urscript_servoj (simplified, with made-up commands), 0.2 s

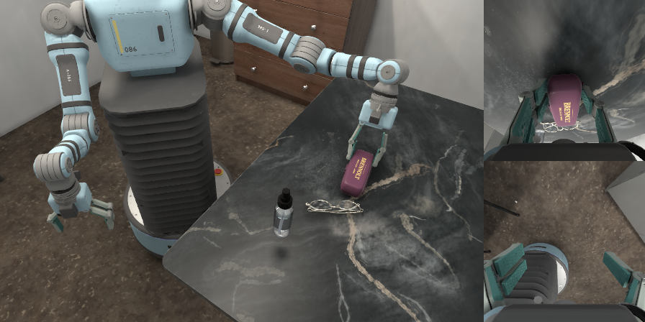R joints 34 0 81 0 -115 0, 454 -212 661, 0 0 -100, 0 -100 0, 120. L joints 49 55 42 57 -97 107, 433 556 775, 32 -24 -92, 62 79 1, 56. Torso joints 173. Camera 1059 118 1449, -70 11 -71, 17 99 -1
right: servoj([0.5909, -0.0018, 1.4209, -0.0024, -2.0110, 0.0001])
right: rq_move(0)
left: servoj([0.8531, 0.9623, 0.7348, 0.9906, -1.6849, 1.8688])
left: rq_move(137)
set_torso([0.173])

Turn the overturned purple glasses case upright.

right: servoj([0.5944, -0.0046, 1.4142, -0.0062, -2.0093, 0.0002])
left: servoj([0.8760, 0.9452, 0.6935, 0.9535, -1.6830, 1.8500])
left: rq_move(148)
